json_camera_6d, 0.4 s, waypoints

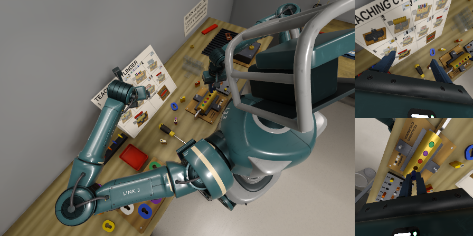R 188 -160 861, 7 46 88, -98 19 -3, 12. L -172 -87 674, -4 -6 100, 98 -20 3, 90. Base. Camera 823, -7 -46 -88
{"right": {"position": [0.188, -0.160, 0.861], "rotation": [0.183, 0.865, -0.466, -0.981, 0.194, -0.025], "gripper": 0.012}, "left": {"position": [-0.172, -0.087, 0.674], "rotation": [-0.196, -0.978, -0.065, 0.980, -0.198, 0.025], "gripper": 0.090}, "base": [0.000, 0.000, 0.000]}

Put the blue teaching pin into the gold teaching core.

{"right": {"position": [0.182, -0.151, 0.869], "rotation": [0.183, 0.865, -0.467, -0.981, 0.191, -0.030], "gripper": 0.000}, "left": {"position": [-0.171, -0.087, 0.673], "rotation": [-0.195, -0.979, -0.065, 0.980, -0.197, 0.025], "gripper": 0.090}, "base": [0.000, 0.000, 0.000]}
